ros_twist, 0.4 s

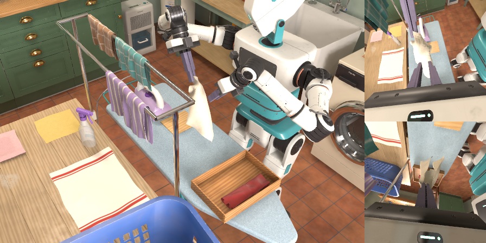R 438 -83 1246, 13 56 -82, -99 8 -11, 2. L 428 33 1215, 3 -62 -79, -99 8 -10, 21. Base. Camera 1276 843 2102, -49 -58 -66, -76 65 -1

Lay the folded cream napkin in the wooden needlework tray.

right_twist: {linear: {x: 0.000, y: 0.000, z: 0.000}, angular: {x: 0.00, y: 0.00, z: 0.00}}
right_gripper: {position: 0.003}
left_twist: {linear: {x: -0.008, y: 0.100, z: 0.014}, angular: {x: 0.01, y: -0.01, z: -0.01}}
left_gripper: {position: 0.046}
cmd_vel: {linear: {x: 0.000, y: 0.000}, angular: {z: 0.000}}
